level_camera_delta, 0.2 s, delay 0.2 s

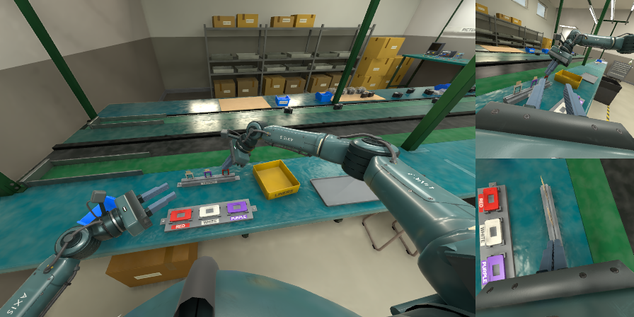R -50 441 477, -56 82 5, -15 -16 98, 1. L -208 379 297, 72 1 69, 69 0 -72, 37. Base. Head -10 40. Camera 532, 0 64 77, 100 0 0

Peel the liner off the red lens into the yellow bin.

R500483497500502500501 L500500500 B500500500
